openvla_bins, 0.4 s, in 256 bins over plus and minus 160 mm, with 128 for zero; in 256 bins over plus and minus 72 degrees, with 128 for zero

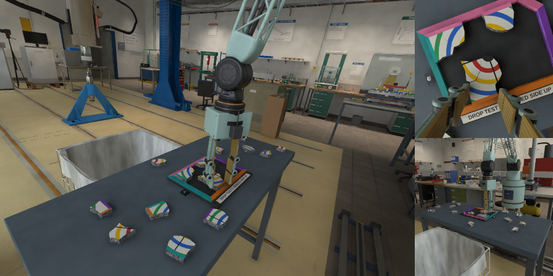R 42 137 646, -9 92 37, 90 -8 43, 59. Camera 1258, 9 -92 -37

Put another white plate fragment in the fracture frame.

128 129 129 128 128 128 107
